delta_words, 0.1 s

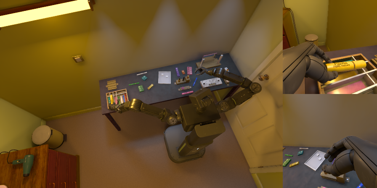R 405 1319 871, -80 58 -15, -19 0 98, 14, tips 13 26 104, 20 52 105, 5 52 106, -9 33 56, -18 33 50. L -432 1516 683, -15 69 70, 98 0 21, 9, tips 12 -25 104, 12 -56 105, 6 -38 53, -8 -36 47, -18 -35 43. Base. Camera 1586, -8 89 45, 100 8 0

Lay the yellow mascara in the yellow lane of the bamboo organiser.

R right 0 tipaway 0 open 1t500500500i500500500m500500500r500500500l500500500 L down 1 tipaway 0 close 9t501491498i501509498m500500501r500500500l500500500 B500500500
